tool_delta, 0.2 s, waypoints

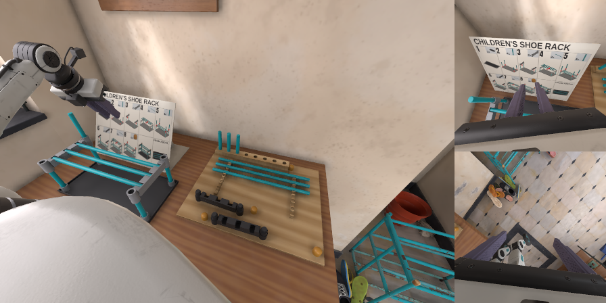R 470 308 -179, 0 100 0, 26 0 -97, 128. L -428 316 594, 3 84 53, 100 0 -7, 27. Base. Head 40 40. Camera 575, 0 64 77, 100 0 0

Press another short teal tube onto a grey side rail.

R500500500 L497554510495502504500 E499500
